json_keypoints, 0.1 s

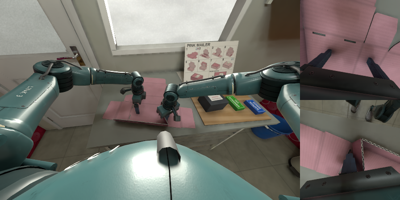R 420 -42 27, 0 1 -100, -61 80 0, 0. L 508 132 15, 0 0 -100, 100 1 0, 110. Base. Head 7 49. Camera 104 9 534, 66 9 -75, 13 -99 0
{"right": {"points": [419.9, -42.8, 146.8, 426.0, -50.1, 26.8, 413.9, -34.2, 26.9]}, "left": {"points": [508.0, 132.3, 134.8, 573.0, 133.0, 14.8, 443.3, 131.3, 14.7]}, "base": [0.0, 0.0, 0.000], "head": [0.130, 0.849]}

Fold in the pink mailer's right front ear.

{"right": {"points": [412.4, -22.6, 145.8, 419.2, -29.1, 25.8, 405.3, -14.8, 25.9]}, "left": {"points": [503.3, 134.5, 116.7, 568.0, 135.5, -3.4, 438.0, 135.4, -3.1]}, "head": [0.132, 0.849]}
